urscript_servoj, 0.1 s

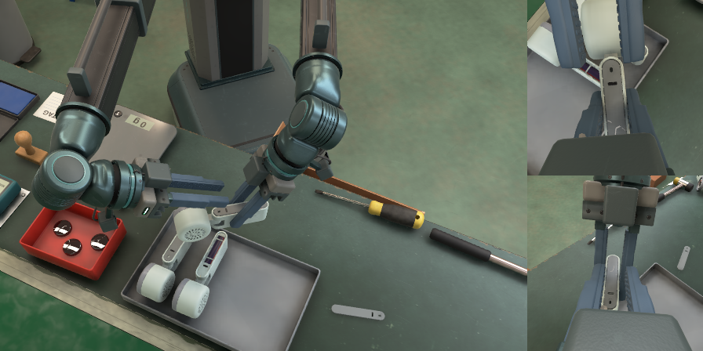R joints 26 187 202 57 -108 -102, 777 -310 937, 6 85 -52, 100 -7 0, 20. L joints -24 188 216 31 -80 -74, 778 -284 860, -4 -53 -84, -100 8 0, 22. Torso joints 573. Camera 1214 -408 1644, -52 21 -83, 35 94 2
servoj([0.4489, 0.187, 0.202, 0.9950, -1.8929, -1.7793]) # right
rq_move(191) # right
servoj([-0.4165, 0.188, 0.216, 0.5400, -1.3887, -1.2861]) # left
rq_move(186) # left
set_torso([0.573])

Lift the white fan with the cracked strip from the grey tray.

servoj([0.4298, 0.184, 0.199, 0.9225, -1.8596, -1.7947]) # right
servoj([-0.4157, 0.188, 0.216, 0.5429, -1.3876, -1.2850]) # left
rq_move(255) # left
